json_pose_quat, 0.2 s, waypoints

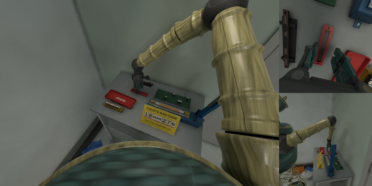R 749 -23 64, -1 -2 -100, -89 46 0, 48. Base. Head -2 49. Camera 128 -5 732, 65 -3 -76, -4 -100 0
{"arm": {"position": [0.749, -0.023, 0.064], "rotation": [0.009, 0.522, -0.853, 0.004], "gripper": 0.048}, "base": [0.000, 0.000, 0.000], "head": [-0.040, 0.861]}

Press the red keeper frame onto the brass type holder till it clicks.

{"arm": {"position": [0.757, -0.027, 0.061], "rotation": [-0.001, 0.523, -0.853, 0.001]}, "head": [-0.038, 0.860]}
